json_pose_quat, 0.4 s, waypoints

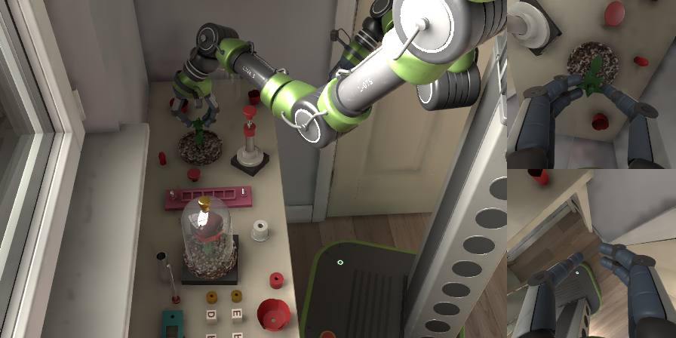R 261 -335 830, 42 -13 -90, -30 -95 0, 22, tips 0 -20 145, 12 19 147, -12 19 147. L 568 -76 844, -3 0 -100, 91 40 -3, 27, tips 0 23 145, 12 -22 146, -12 -20 147. Base. Camera 181 893 1795, 16 -65 -74, -97 -24 -1
{"right": {"position": [0.261, -0.335, 0.830], "rotation": [0.033, 0.963, -0.149, 0.224], "gripper": 0.022, "thumb": [0.000, -0.020, 0.145], "index": [0.012, 0.019, 0.147], "middle": [-0.012, 0.019, 0.147]}, "left": {"position": [0.568, -0.076, 0.844], "rotation": [0.015, -0.545, -0.838, 0.007], "gripper": 0.027, "thumb": [0.000, 0.023, 0.145], "index": [0.012, -0.022, 0.146], "middle": [-0.012, -0.020, 0.147]}, "base": [0.000, 0.000, 0.000]}

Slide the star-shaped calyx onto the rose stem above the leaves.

{"right": {"gripper": 0.023}, "left": {"position": [0.568, -0.076, 0.834], "rotation": [0.014, -0.545, -0.838, 0.007], "gripper": 0.012, "thumb": [0.000, 0.015, 0.143], "index": [0.012, -0.015, 0.144], "middle": [-0.012, -0.014, 0.145]}}
